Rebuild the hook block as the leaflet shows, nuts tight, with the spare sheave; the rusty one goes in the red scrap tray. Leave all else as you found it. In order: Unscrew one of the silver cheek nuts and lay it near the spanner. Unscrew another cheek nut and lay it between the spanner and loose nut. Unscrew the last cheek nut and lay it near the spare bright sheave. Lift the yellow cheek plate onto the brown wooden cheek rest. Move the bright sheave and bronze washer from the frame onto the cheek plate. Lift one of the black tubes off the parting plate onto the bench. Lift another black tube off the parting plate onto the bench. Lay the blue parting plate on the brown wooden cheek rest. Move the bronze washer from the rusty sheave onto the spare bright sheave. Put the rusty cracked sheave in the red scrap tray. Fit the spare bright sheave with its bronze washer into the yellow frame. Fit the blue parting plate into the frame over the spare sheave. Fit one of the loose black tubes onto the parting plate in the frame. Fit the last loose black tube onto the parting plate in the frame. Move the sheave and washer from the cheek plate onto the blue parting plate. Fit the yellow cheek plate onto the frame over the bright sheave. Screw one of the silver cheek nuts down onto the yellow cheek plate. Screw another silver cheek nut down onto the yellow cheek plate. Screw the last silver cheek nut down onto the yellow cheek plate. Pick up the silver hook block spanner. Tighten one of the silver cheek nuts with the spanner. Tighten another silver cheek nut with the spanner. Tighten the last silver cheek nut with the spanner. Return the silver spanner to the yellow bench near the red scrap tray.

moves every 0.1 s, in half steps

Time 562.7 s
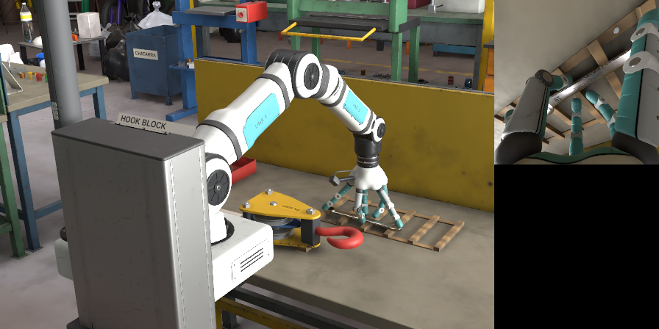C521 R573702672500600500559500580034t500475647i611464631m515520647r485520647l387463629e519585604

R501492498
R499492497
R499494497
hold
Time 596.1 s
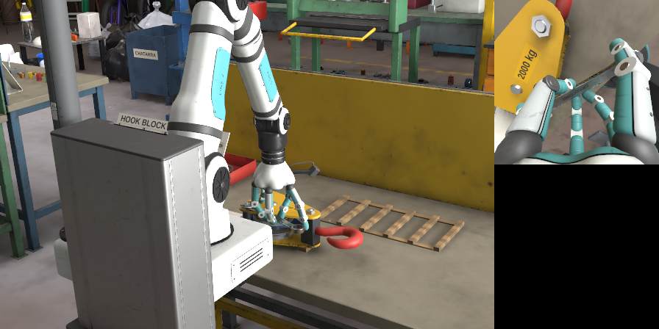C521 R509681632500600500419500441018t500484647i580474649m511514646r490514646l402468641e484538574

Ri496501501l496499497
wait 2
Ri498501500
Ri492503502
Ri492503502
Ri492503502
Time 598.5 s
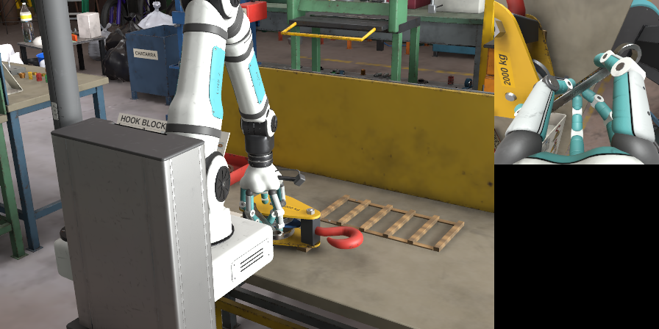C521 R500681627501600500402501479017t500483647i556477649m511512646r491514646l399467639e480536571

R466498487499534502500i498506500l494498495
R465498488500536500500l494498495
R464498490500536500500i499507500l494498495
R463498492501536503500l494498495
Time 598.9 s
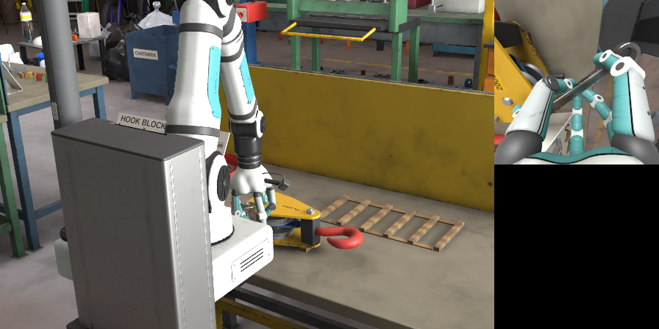C521 R494681626501600500400501503017t500483647i556476649m511512646r491514646l396466637e477535569

R462498494501536503500
R463498496499536502500
R462498498499536502500
R462498501499536502500
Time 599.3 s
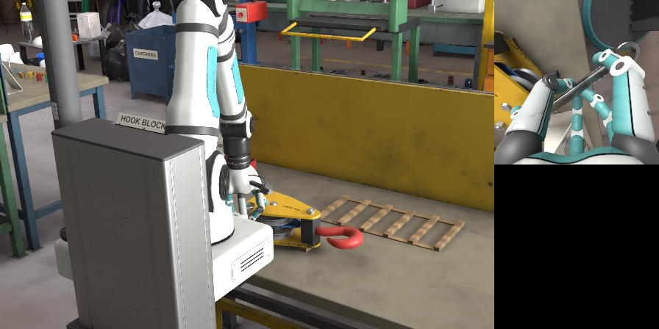C521 R487681626501600500404501527017t500483647i556475649m511511646r491514646l394466636e475535569

R464498502501534503500
R466498503501532503500
R469498505500530500500
R471498506500528500500
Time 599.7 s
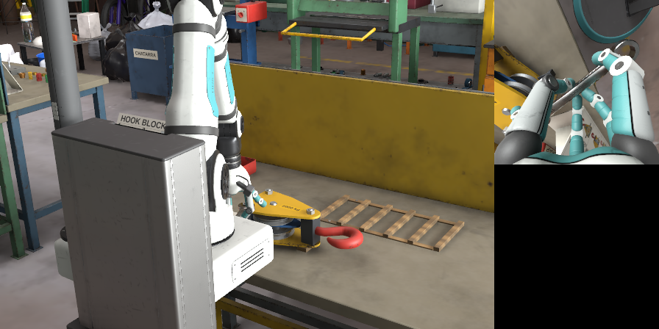C521 R482682627502600500411501545017t500482647i555474649m511511646r491514646l394466636e473535569

R473498507501526503500l498499498
R475498506501522503500
R482498503501516503500
hold
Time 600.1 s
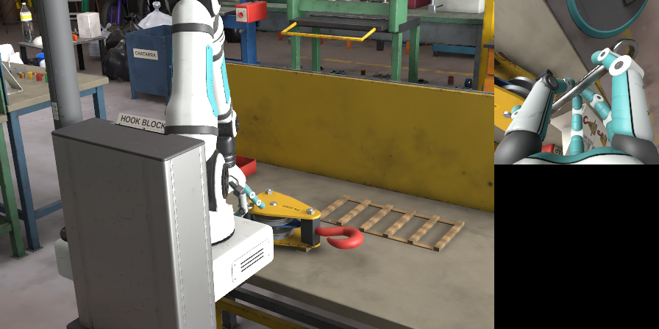C521 R479682628501600500416500555017t500483647i555474649m511511646r491514646l395466636e472535570

hold
Ri501509500
hold
hold
R489498503500508500500
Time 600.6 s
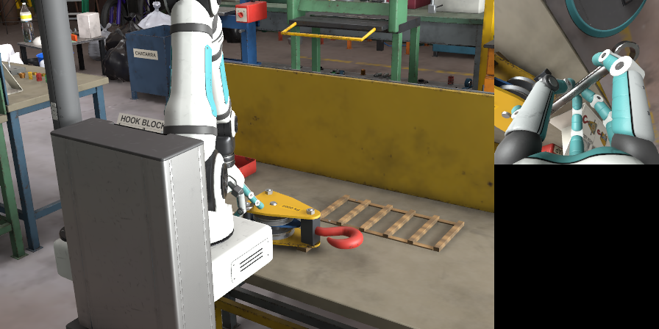C521 R478682628500600500417500555017t500483647i555475649m511512646r491514646l396466636e472535570

R481498508500514500500
R481496508500518500500
R484496507502516501500
R488498504502512501500
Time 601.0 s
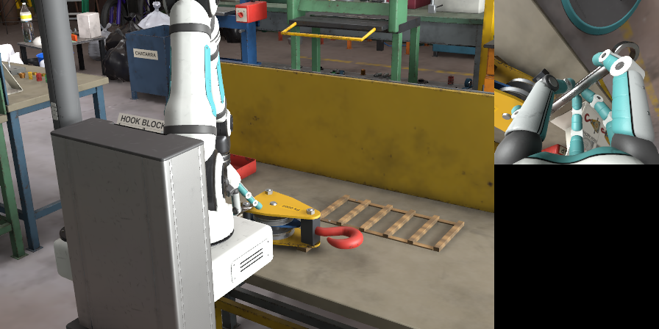C521 R476682630501600500422501563017t500483647i555475649m511511646r491514646l396466636e471536571

hold
hold
hold
R492496502502508501500
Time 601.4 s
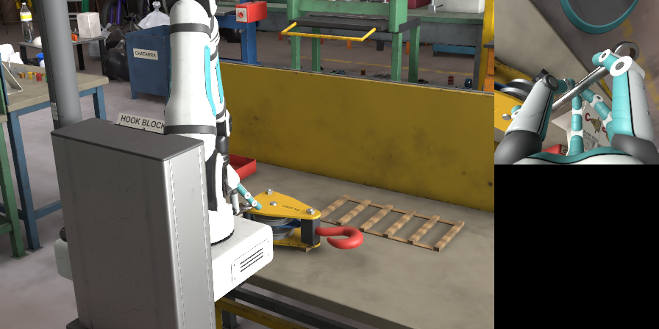C521 R475682630501600500423501564017t500483647i555475649m511512646r491514646l396466636e471536571

R487496506502514501500
R486496508500516500500
R486496508500516500500
hold
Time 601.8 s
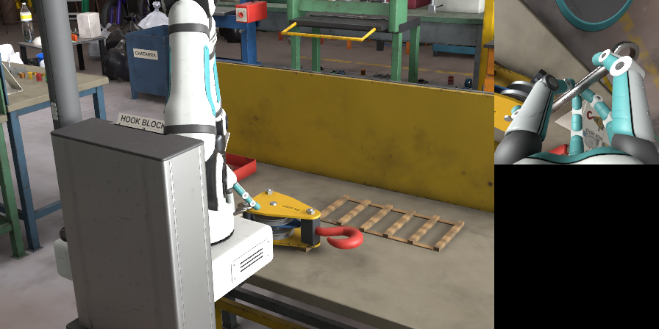C521 R473682631501600500429501571017t500483647i555475649m511511646r491514646l396466636e470536572

hold
hold
R492498505501510503500
R489498507501514503500
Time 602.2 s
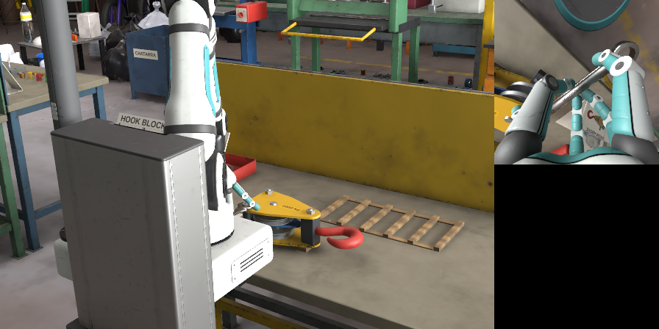C521 R472682632500600500432500573017t500483647i555475649m511511646r491514646l396466636e470536572

R486496508502516501500
R486496508502516501500
R489496507
R492496505500506500500
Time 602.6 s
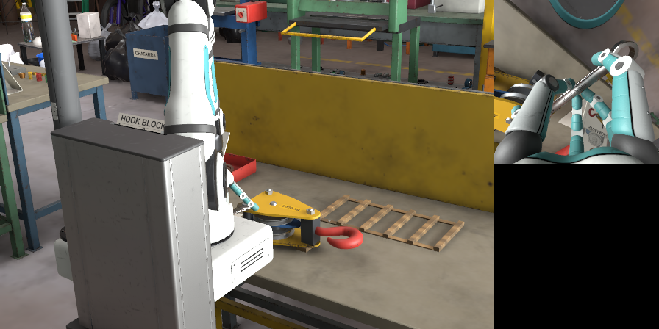C521 R471682633500600500436500577017t500483647i555474649m511511646r491514646l396466636e469536573

hold
hold
R492496505502508501500
R489496507502512501500
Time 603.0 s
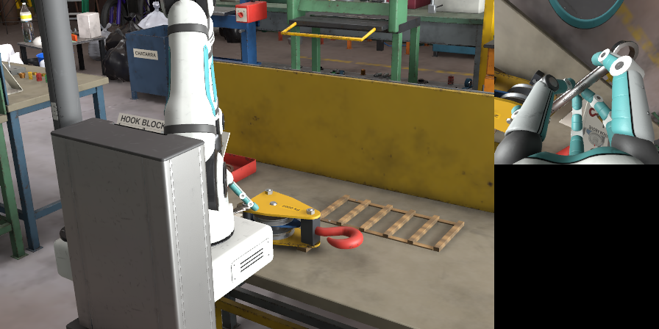C521 R471682633501600500438501578017t500483647i555474649m511511646r491514646l396466636e469536573

R488498509502514501500
R488498509502516501500
R490496508
hold
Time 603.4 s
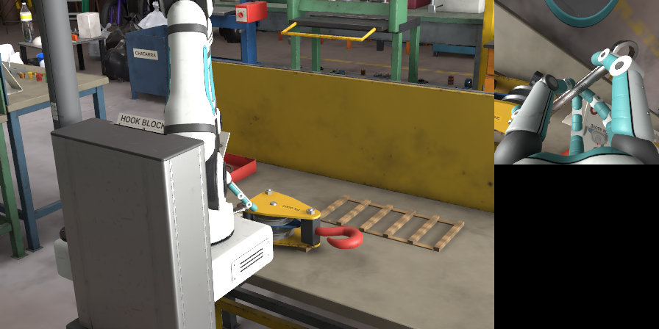C521 R469682634501600500443501582017t500483647i555474649m511511646r491514646l396466636e469537574

hold
R491496507502508501500
R489496510502514501500
R488496512502516501500
R488496512502514501500
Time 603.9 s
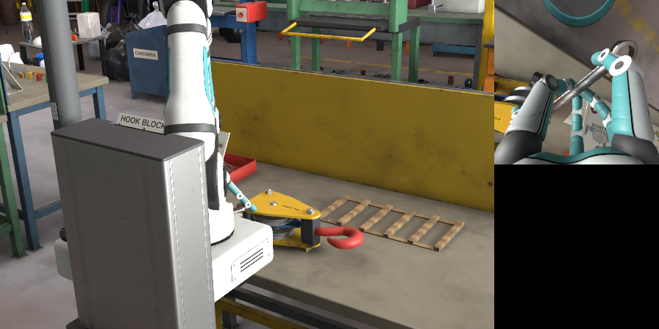C521 R468682635501600500447501585017t500483647i554473649m511511646r491514646l396466636e468537575

hold
hold
R494496506502506501500
hold
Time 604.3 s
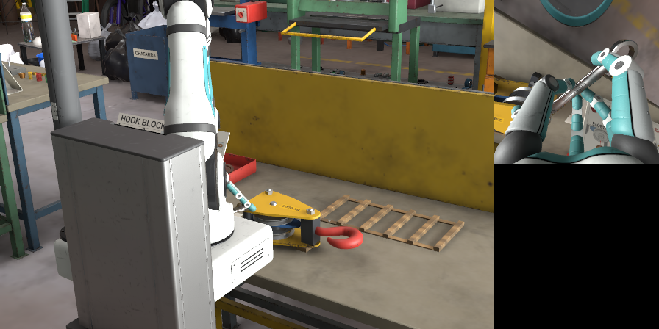C521 R468682636501600500449501586017t500483647i554473649m511511646r491514646l396466636e468537575

hold
R495496504
hold
R493496508502508501500
R489496510502512501500
R488496512502514501500
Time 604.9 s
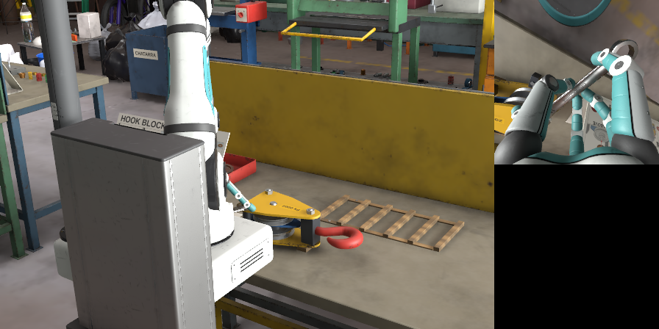C521 R468682636501600500451501587017t500483647i554473649m511511646r491514646l395466636e468537576

R490496513502514501500
hold
R493496508
hold
hold
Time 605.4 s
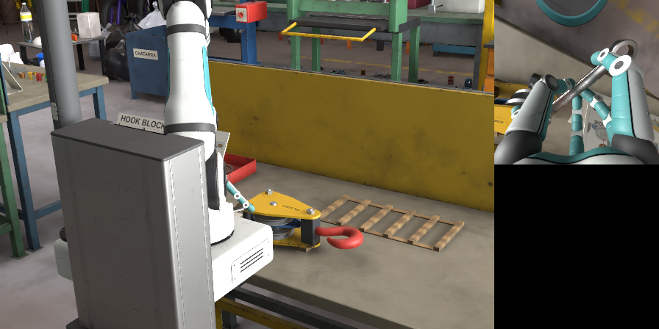C521 R467682637501600500456501590017t500483647i554473649m511511646r491514646l395466636e468538576

R492496509502510501500
R490496513502512501500
R489496514502514501500
R490496513502514501500
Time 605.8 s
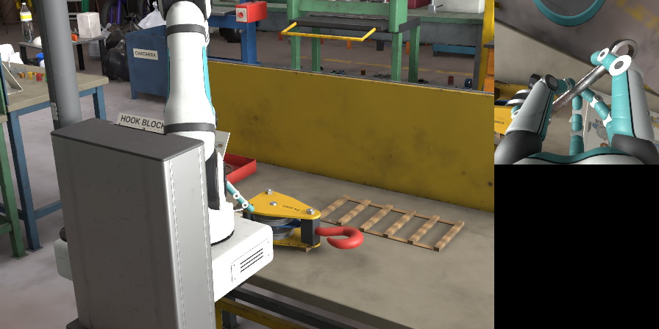C521 R466682638501600499460501592017t500483647i554473649m511511646r491514646l395466636e467538577

hold
R493496508
hold
hold
R492496509502508501500
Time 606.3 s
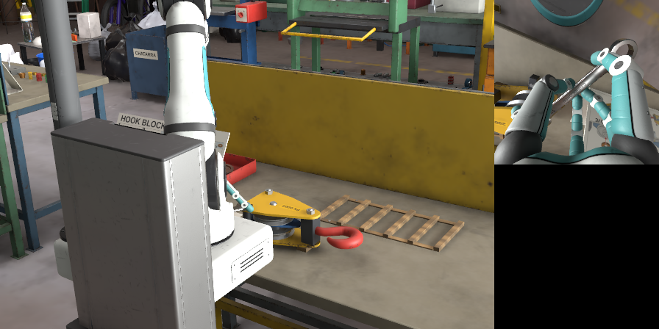C521 R466682639501600499462501592017t500483647i554472649m511511645r491514646l395466636e467538577

R492496514502512501500
R492496514502514501500
R490496513502514501500
R491496511
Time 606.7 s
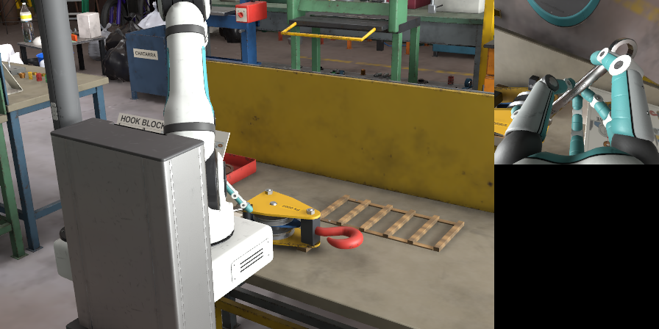C521 R465682640501600499467501594017t500483647i554472649m511511645r491514646l395466636e467539578

R494496510
hold
hold
R494496510503508502500
R492496514503512502500
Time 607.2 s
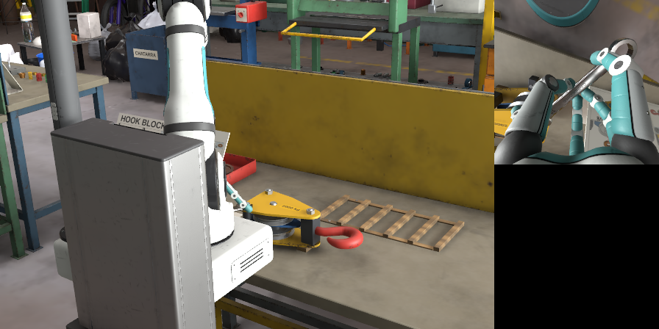C521 R465682640501600499468501595017t500483647i554472649m511511645r491514646l395466636e467539578

R491496515502514501500
R491496515502512501500
hold
R494496510504508500500
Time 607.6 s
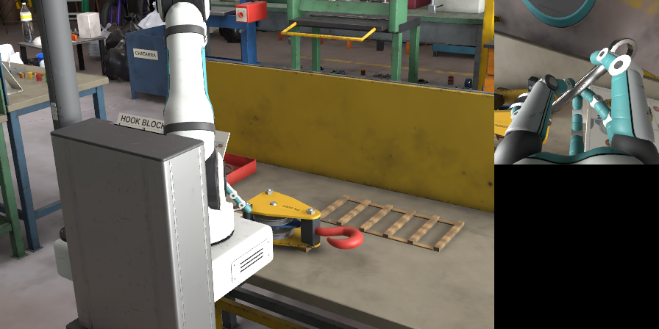C521 R464682641501600499472501596017t500483647i554472649m511511645r492514646l395466636e467539579

hold
hold
R493496512502508501500
R491496515502512501500
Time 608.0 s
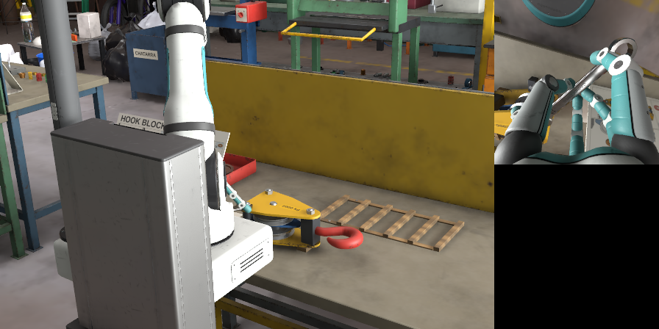C521 R464682641501600499474501597017t500483647i554471648m511511645r492514646l395466636e466539579

R491496518502512501500
R492494516503512502500
hold
hold
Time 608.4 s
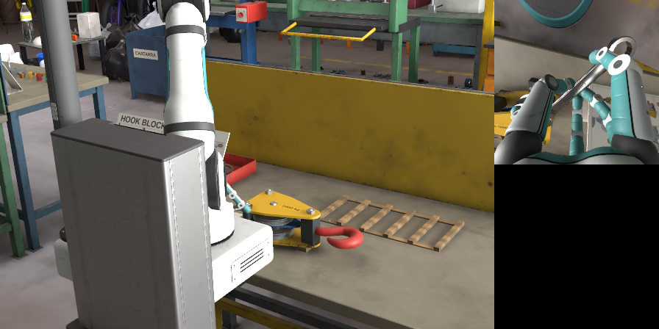C521 R464682642501600499478501597017t500482647i553470648m511510645r492514646l395465636e466539580

hold
R494496510502500501500
R496496507502494501500
R497496505503488502500
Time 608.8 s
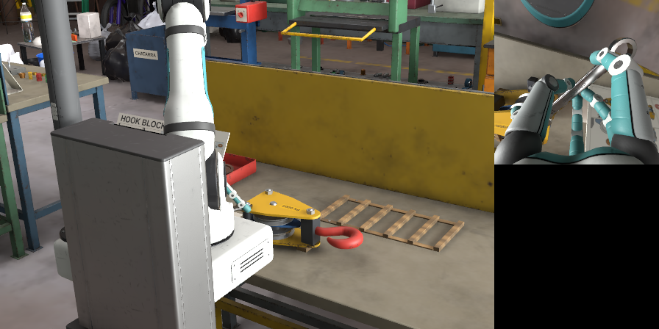C521 R464682642501600499474501596017t500482647i554472649m511511645r491514646l395465636e466539580

R499496502503486502500
R501496498503486499500
R500496496503486499500
R501496494502484501500i500506500
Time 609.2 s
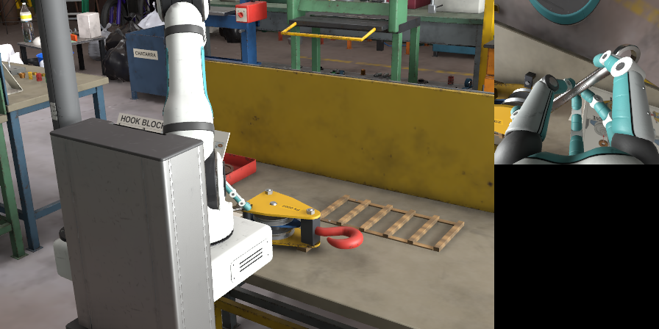C521 R464682642501600500462500592017t500483647i556478649m510512646r490513646l395465636e466539579

R505496491502482501500i500503500m497489494
R504498493500486500500i499501500r504487493
Ri498500500m498488494
Ri498503500
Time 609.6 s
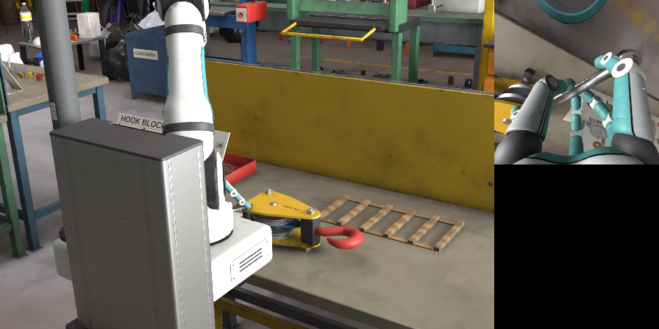C521 R464682641501600500453500588017t500483647i556481649m509513646r490513646l395465636e467538578

hold
Rt500503499i528493498m500499500r501500500l493498493
Rt500509495i554483484m497495497r504495497l495499495
Rt500516491i544486487m493490494r507491494l498500499
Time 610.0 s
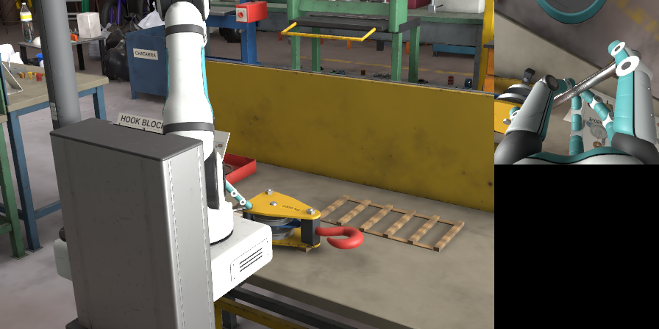C521 R465682641501600500453500589018t500483647i591471644m509514646r490514646l393465634e467538578

Rt500518489i518494492m492488492r508488492l503501502
Ri498500501m493487492l504501503
R499496495i493502504m494487492l505502504
R498496492i494502504m495487492r507487492l506502504
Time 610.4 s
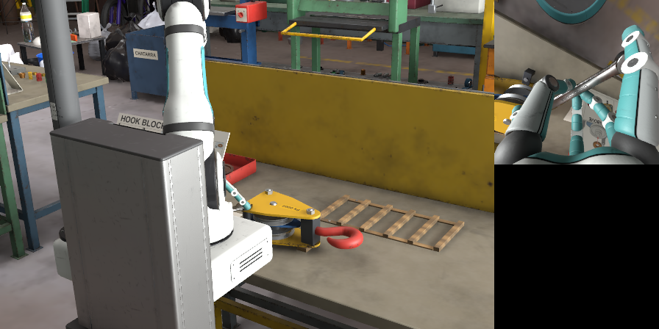C521 R464682640501600500454500589016t500484646i596469642m507514646r491514646l397467638e467538578

R495498490i494502503l506502504
R492498490i495502503r506487493
R490498489i496501502m495487493l505501503
R489496487
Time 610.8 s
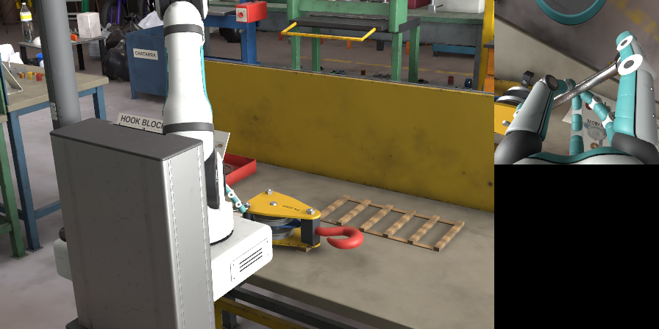C521 R462682639501600500453500589016t500484646i590471645m508513645r491514646l403469642e466538577

R489494487
R491492488
R495494492m496486492r505487492l502501501
hold
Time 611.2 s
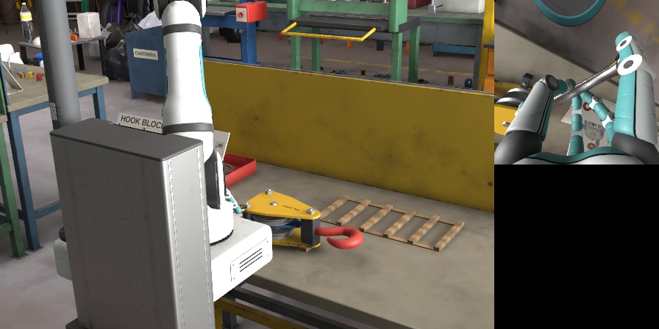C521 R461681637501600500453500589016t500483647i590471645m508513645r491514646l406469643e466537575

hold
Rm496487493l502501501
hold
R501492498
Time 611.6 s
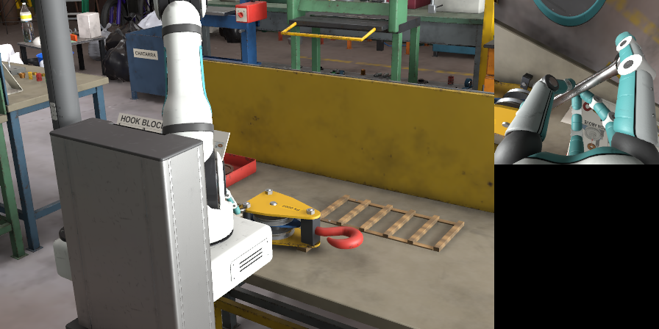C521 R461681637501600500453500589016t500483647i590471645m508513645r491513645l408470644e466537575

R501472498t500517490r504487493l501500500
R501454498
R504448498l502500500
R512450500500510500500
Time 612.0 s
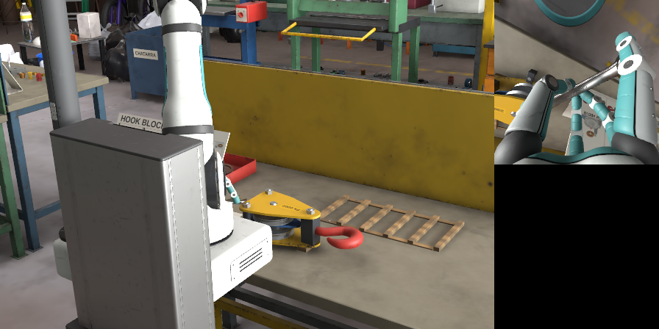C521 R461673637501600500453500589016t500483647i590471645m508513645r491513646l409470644e466535569

R532458505500528500500
R554468511500546500500m497486493r504486492l501501501
R573476518500562500500
R583480524500574500500
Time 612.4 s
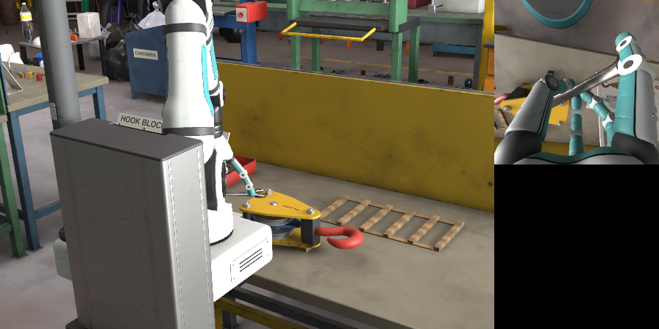C521 R474666640500600500491500600016t500483647i590471645m508512645r490513646l411471645e469534566

R586486531500580500500
R587490534501582498500
R585492537501582498500
R581494539501582498500
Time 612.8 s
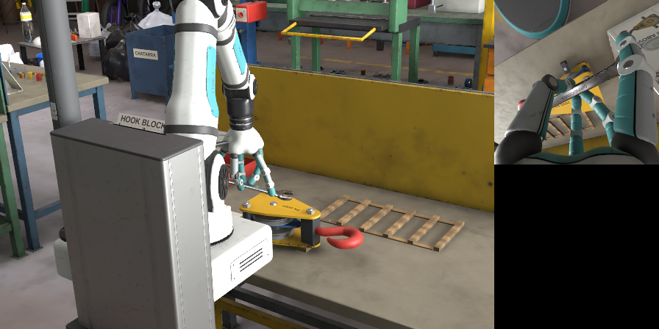C521 R492664648500600500550500587016t500483647i590471645m508512645r490513646l411471645e475536571

R577496544500582500500
R574498547500584500500
R573498553501584498500
R569500556501582498500m498486493r503486492
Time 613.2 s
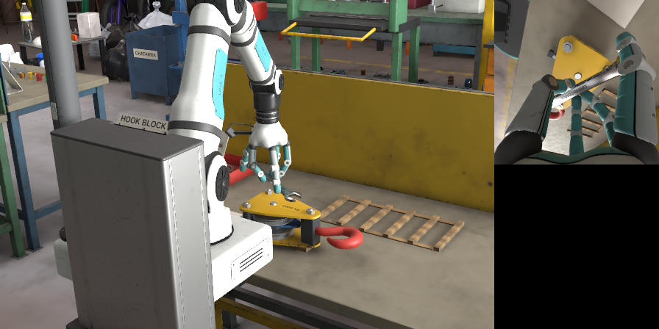C521 R508664660500600500591500541016t500483647i590471645m508512645r490513646l411471645e482541580

R566502558501582498500
R563504561501584498500
R560506567501584498500
R557508569501582498500
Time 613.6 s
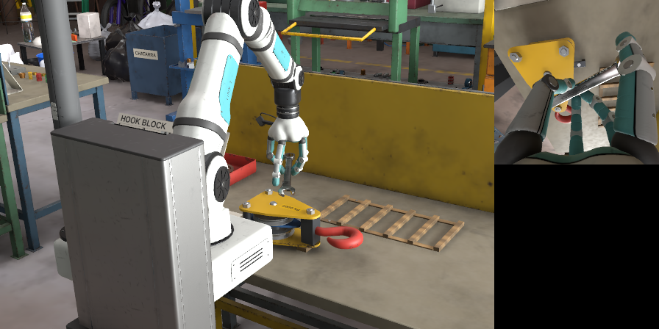C521 R522666674500600500598500480016t500482647i590471645m508512645r490512645l411471645e489549591

R553510571501582498500
R549514574503580499500
R545518573502578501500
R539522568500570500500
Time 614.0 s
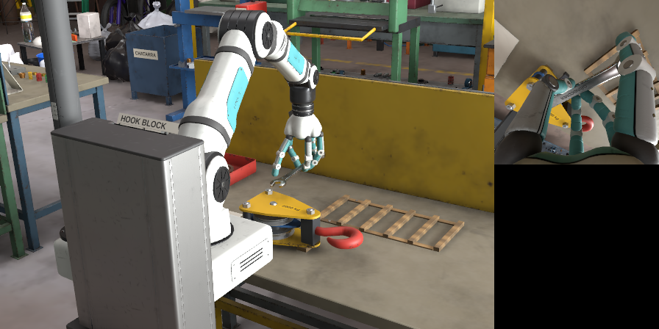C521 R532670690500600499570500429016t500482647i590471645m508512645r490512645l411471645e495563603

R530526555501556498500m499487494
R519530539503540499500
R509532520503520499500
R504532505
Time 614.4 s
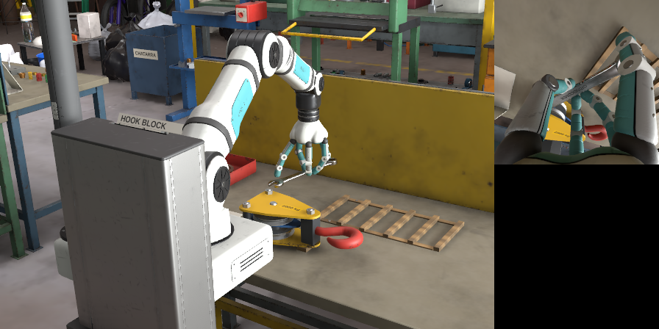C521 R536678698500600500551500414016t500482647i590471645m509512645r490512645l411471645e499574611

R501528498
R500520496
Rr502486493
hold
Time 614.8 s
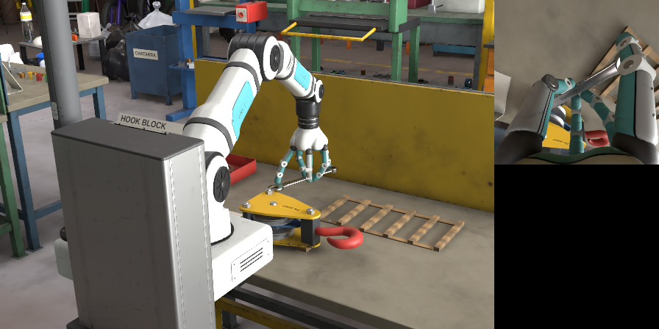C521 R536681698500600500551500414016t500482647i590471645m509512645r490512645l411471645e499576612

R499496497
hold
hold
hold
R502494497
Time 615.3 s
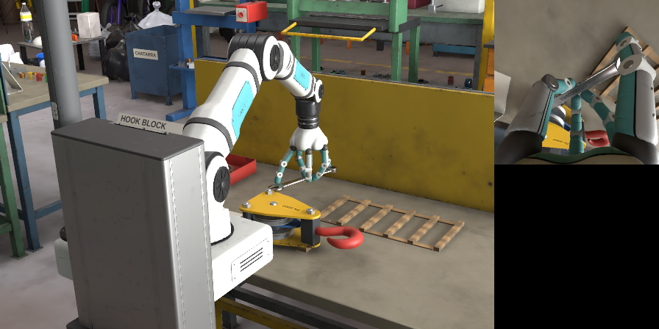C521 R536681698500600500551500414016t500482647i590471645m509512645r490512645l411471645e499576612

R501492494500498500500
R501492491
R497496489
R495498492500498500500t500519489m500486494r502487494
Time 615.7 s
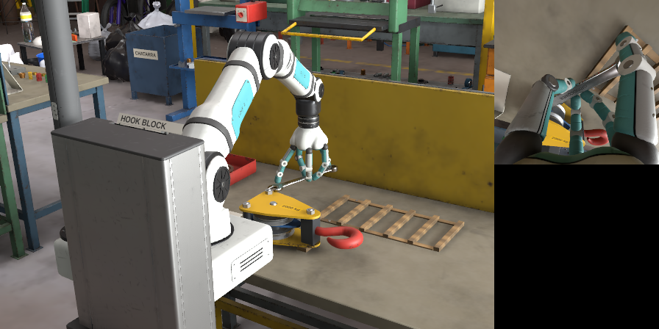C521 R536681697500600500552500415016t500482647i590471645m508512645r489512645l411471645e499575611

R493498496
R489496503499494502500
R486496508499490502500
R484498511500486500500
